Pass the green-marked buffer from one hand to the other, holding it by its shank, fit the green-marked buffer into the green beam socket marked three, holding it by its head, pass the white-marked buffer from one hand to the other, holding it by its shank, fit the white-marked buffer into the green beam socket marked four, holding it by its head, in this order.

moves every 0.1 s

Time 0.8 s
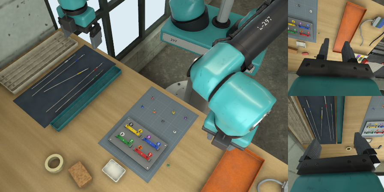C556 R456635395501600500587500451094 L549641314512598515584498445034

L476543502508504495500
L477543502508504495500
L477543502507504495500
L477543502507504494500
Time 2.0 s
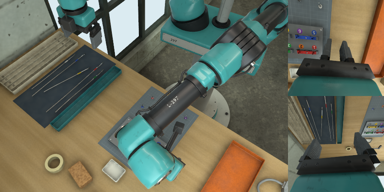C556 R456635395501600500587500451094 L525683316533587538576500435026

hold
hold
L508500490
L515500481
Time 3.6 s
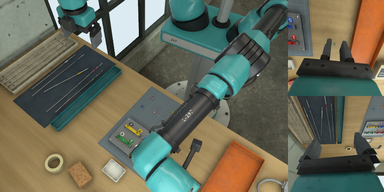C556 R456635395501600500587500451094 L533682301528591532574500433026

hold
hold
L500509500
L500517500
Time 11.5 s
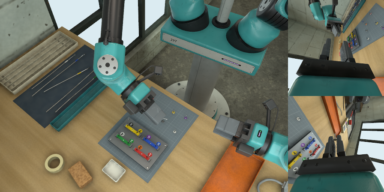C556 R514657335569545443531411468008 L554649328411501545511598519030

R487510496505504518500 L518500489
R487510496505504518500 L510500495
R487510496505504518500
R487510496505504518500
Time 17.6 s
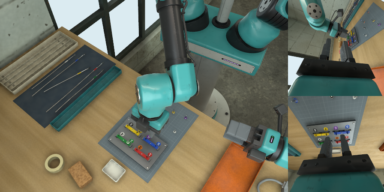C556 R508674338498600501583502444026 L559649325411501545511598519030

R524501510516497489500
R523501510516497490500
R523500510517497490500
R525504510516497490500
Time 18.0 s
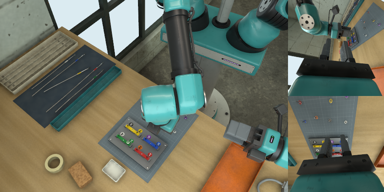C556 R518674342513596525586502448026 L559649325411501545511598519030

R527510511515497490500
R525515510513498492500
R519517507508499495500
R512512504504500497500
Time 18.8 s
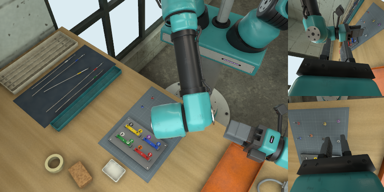C556 R530681347524587543587500451026 L559649325411501545511598519030

R501514499
R501514499
R501510500
R500509500
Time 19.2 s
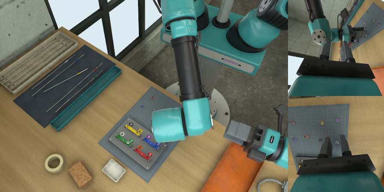C556 R530686346524587543587500451026 L559649325411501545511598519030

R500509500
R500506500
hold
hold
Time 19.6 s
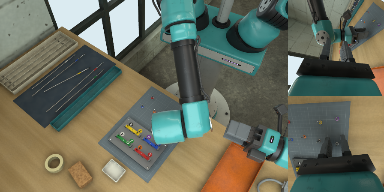C556 R530689346524587543587500451026 L559649325411501545511598519030

R500499500500499500474
hold
hold
hold
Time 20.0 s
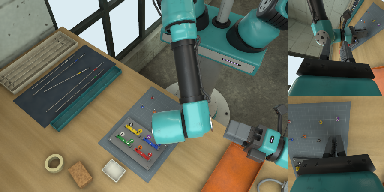C556 R530688346524587544588500452004 L559649325411501545511598519030

hold
hold
hold
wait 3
R501486499497502496500
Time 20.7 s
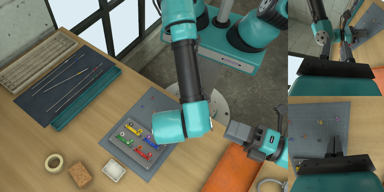C556 R530688346524587544588500452001 L559649325411501545511598519030

R502472498494504492500
R501470498491505489500 L500500500
R502477497490506487500
R502482497489507486500
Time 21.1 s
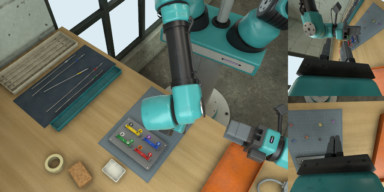C556 R531677345540586530582481447001 L559649325411501545511598519030

R502487497489506486500
R501488496489506486500
R501488496489507486500 L499500500500500500496
R501487496488507486500 L494500500
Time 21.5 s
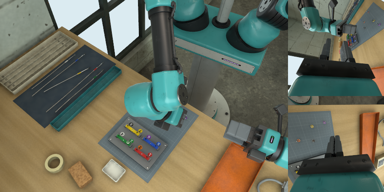C556 R532671344560579511570455445001 L558649325411501545511598519028

R501488496488506486500 L490501500
R501488497489506486500 L487502501500501501500
R501488497489506486500 L487502501
R500487497489506486500 L487501501
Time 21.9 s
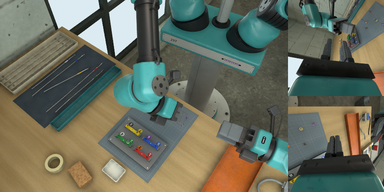C556 R533666342575565492553432449001 L553649325411500546510598519026

R501486497489507486500 L487501500499500500500
R501487497489507486500 L487501500499501501500
R500487497488506486500 L487501501499501501500
R500487497488506486500 L487501501
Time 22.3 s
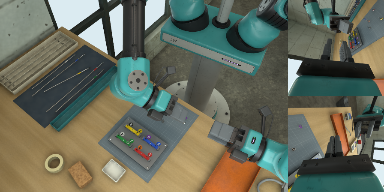C556 R533660341585545474532415458001 L548650325412500547509598517026

R500486497489506486500 L487501501
R499486497489506486500 L487502502500501500500
R499486498489506486500 L488501503499501501500
R499487498489506486500 L488500504
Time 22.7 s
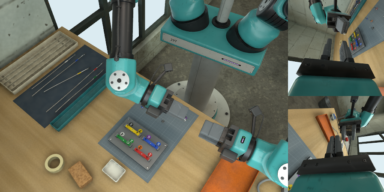C556 R533654339589521460509405472001 L542650326412500548509598516026

R500488498490505487500 L488500504
R499491499492504490500 L488501505500501500500
R500493499494503493500 L490500505
R500496500497502496500 L494500504
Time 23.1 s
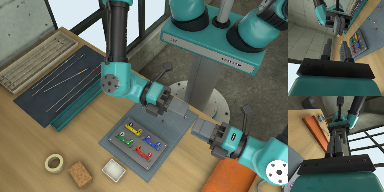C556 R533649338588502452493402484001 L537650328412500548509598516026

R500499500 L498500502499500500500
hold
hold
L494501505
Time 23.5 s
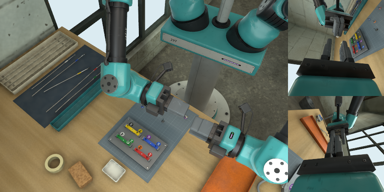C556 R533649338587500451492402485001 L536650329412501548509598515026

L488502511501499500500
L488501511
L492500506
L495500503
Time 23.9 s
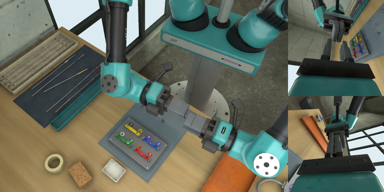C556 R533649338587500451492402484001 L532651333412500548509598516026

hold
hold
L500500500500500500474
hold
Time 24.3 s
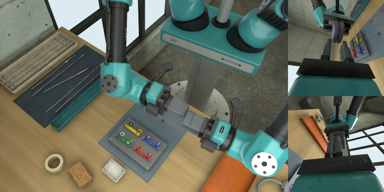C556 R533649338587500451492402484001 L531651333412500548509598516024

hold
hold
hold
hold
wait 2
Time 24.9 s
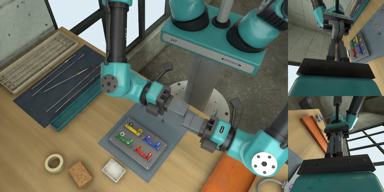C556 R533649338587500451492402485001 L531651333412500548509598516008

R500500500500500500529
hold
hold
hold
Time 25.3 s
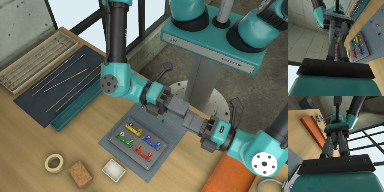C556 R533649338587500451492402485024 L531651333412500548509598516008

hold
hold
hold
hold
R487500507 L504502497496499497500
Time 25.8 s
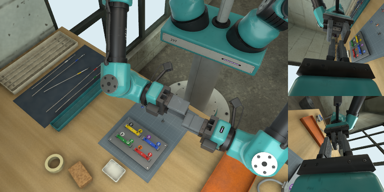C556 R532649339587500452492402485030 L531651333412501548509598515008

R475500514 L505504494493497493500
R470500517 L495507496490496489500
R471500516 L483509500488496487500
R471500516 L478509503488496486500
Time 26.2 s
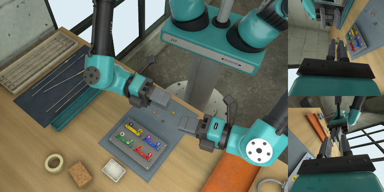C556 R519649346587500451492402485030 L528654332412523541525597501008

R471500516 L477510503488495486500
R471500516 L477510502487495487500
R471500516 L478510502487495487500
R472500516 L479509502488495486500
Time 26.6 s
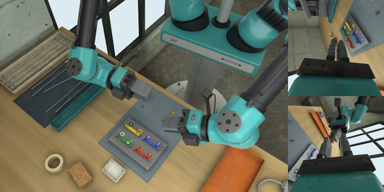C556 R506649353587500451492402485030 L518659332416547528545588486008

R472500516 L478509502488496486500
R471500516 L478509503487496486500
R471500516 L478510502487495486500
R471500515 L479509502487495487500
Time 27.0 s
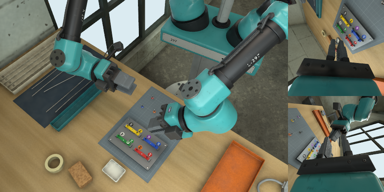C556 R493649360587500451492402485030 L508663333427567512563573474008

R471500515 L479510502488495487500
R472500516 L480509502488495487500
R474500515 L481508502488496487500
R475500513 L482507502489496488500
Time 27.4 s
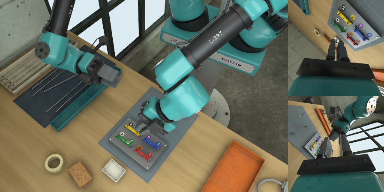C556 R481649367587500451492402485030 L499667334442581495577554466008

R477499512 L483507501490496489500
R479500512 L485507501490496490500
R478500512 L485507501490496490500
R479500512 L485507501491496490500
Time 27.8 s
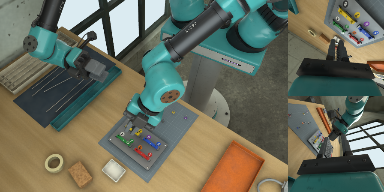C556 R471649372587500452492401485030 L492669334455587480586536464008

R478500513 L482508502490496489500
R479500511 L482508501488496488500
R484500508 L482510501488496488500
R494500504 L484512500488496488500
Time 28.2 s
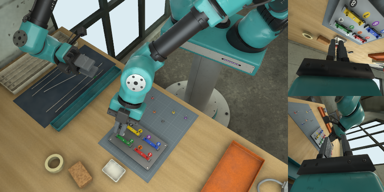C556 R463649377587500452492402485030 L484673334473589462593513465008

L489514499489496489500
L495516499492497492500
L500513499495498495500
L501506500
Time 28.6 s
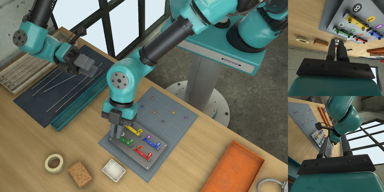C556 R463649377587500452492402485030 L482679334485586452595499468008

hold
L500500500
hold
L500501500
L500503501
L500504501
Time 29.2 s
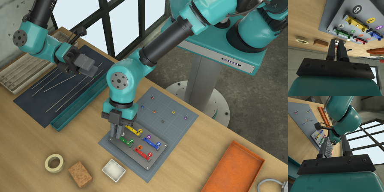C556 R463649377587500452492402485030 L482679334485586452595499468008

L500504500
L500504499
L500503500
L500503500
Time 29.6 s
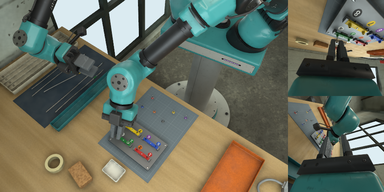C556 R463649377587500452492402485030 L482681334484586452595499468008

L500503500
L500504500
L500505500
L500504500
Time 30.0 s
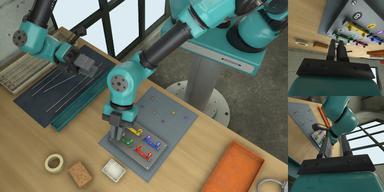C556 R463649377587500452492402485030 L482683334485586452595499468008

L500502500
hold
hold
L500503500
L500506500
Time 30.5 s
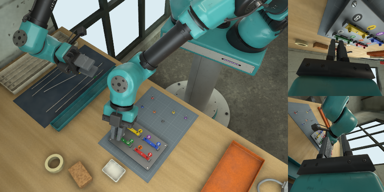C556 R463649377587500452492402485030 L482684334484586452595500468008

L500506500
L500505500
L500503500
L500503500
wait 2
L500502500
L500501500500500499512
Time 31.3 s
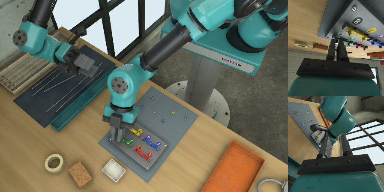C556 R463649377587500452492402485030 L482685334484586452595499468008

hold
L500501500500500500500
hold
L500497500
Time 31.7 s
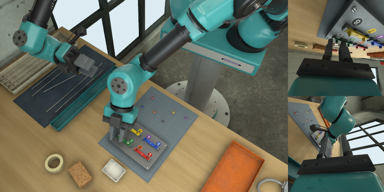C556 R463649377587500452492402485030 L482685334485586452595499468020

L500485500
L501470502
L503461507
L506457511
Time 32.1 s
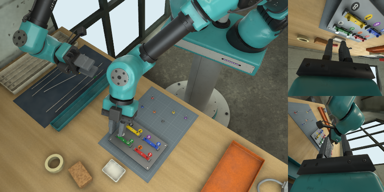C556 R463649377587500452492402485030 L483674336485586452595499468020

L507465512
L506477510
L503489506
hold
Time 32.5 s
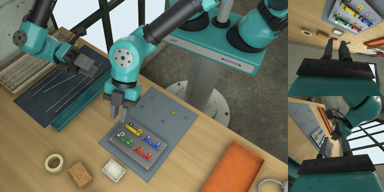C556 R463649377587500452492402485030 L485662340485586452595499468020

hold
hold
hold
hold
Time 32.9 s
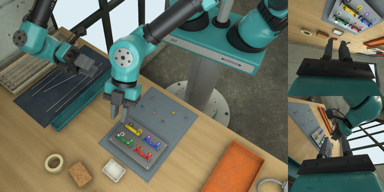C556 R463649377587500452492402485030 L485663340485586452595499468020

hold
hold
hold
hold
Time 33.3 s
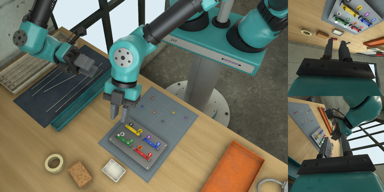C556 R463649377587500452492402485030 L485663340485586452595499468020

done
